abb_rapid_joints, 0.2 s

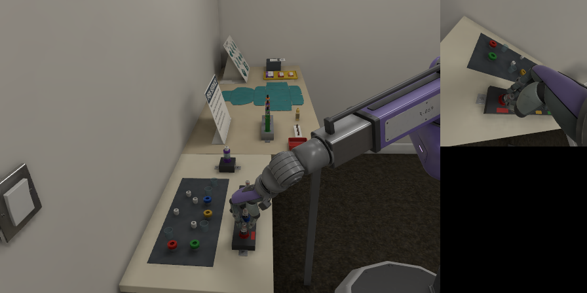R joints -39 77 97 -35 -58 68, 600 335 60, 0 -1 -100, 96 -26 0, 11, tips 15 34 122, 24 59 122, 6 60 122, -8 29 65, -17 31 57. Torso joints 697. Base. Camera 423 1030 671, 28 -84 -46, -96 -29 -6
MoveAbsJ [-38.6,76.5,97.5,-35.3,-58.3,67.9], vmax, fine, tool0;
g_MoveTo 10.7;
Set_thumb [14.9,33.7,121.9];
Set_index [23.9,58.7,122.1];
Set_middle [6.4,60.1,122.5];
Set_ring [-7.8,28.6,64.7];
Set_little [-17.1,31.0,56.5];
Set_torso [697.3];
Set_base [0.0,0.0,0.0];

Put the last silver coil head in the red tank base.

g_MoveTo 28.2;
Set_thumb [14.8,24.7,121.9];
Set_index [23.9,70.7,123.1];
Set_middle [6.5,70.1,122.5];
Set_ring [-7.8,29.6,71.7];
Set_little [-17.1,31.0,61.5];
Set_base [0.1,-0.1,0.0];
